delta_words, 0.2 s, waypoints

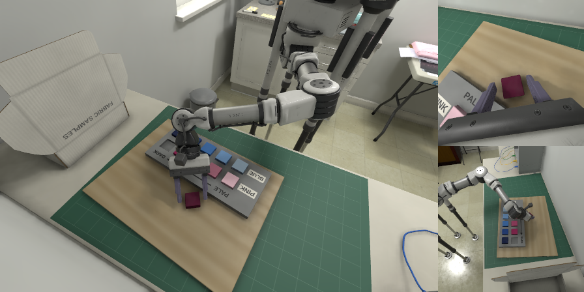R -48 545 261, 10 76 -64, -99 1 -15, 64. Base. Camera 587, 4 76 64, 100 -6 0

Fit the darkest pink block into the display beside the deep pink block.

R down 7 close 14 B500500500
